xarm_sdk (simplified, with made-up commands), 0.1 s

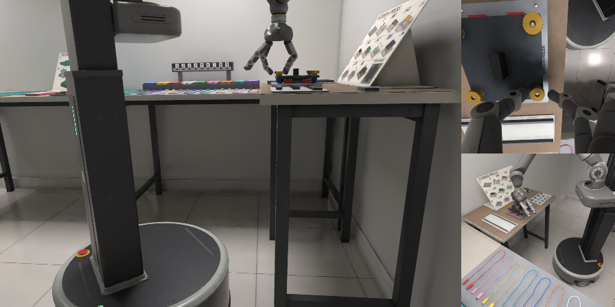R 607 -4 915, 0 0 -100, -71 70 0, 37, tips 0 -32 175, 30 123 158, 0 29 178, -30 123 157. Base. Camera -258 -996 909, 52 82 -26, 84 -54 -2
arm.set_servo_cartesian([606.8, -4.0, 914.6, 180.0, 0.1, -134.4])
arm.set_gripper_position(207)
arm.move_thumb(0.0, -31.5, 175.4)
arm.move_index(30.3, 123.2, 158.3)
arm.move_middle(0.0, 28.9, 177.7)
arm.move_ring(-30.3, 123.5, 157.3)
base.move(0.0, 0.0, 0.0)

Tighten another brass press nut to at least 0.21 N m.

arm.set_servo_cartesian([606.9, -3.9, 914.7, 180.0, 0.1, -134.6])
arm.move_thumb(0.0, -32.1, 175.3)
arm.move_index(30.3, 124.3, 157.0)
arm.move_middle(0.0, 28.5, 177.6)
arm.move_ring(-30.3, 124.0, 157.3)
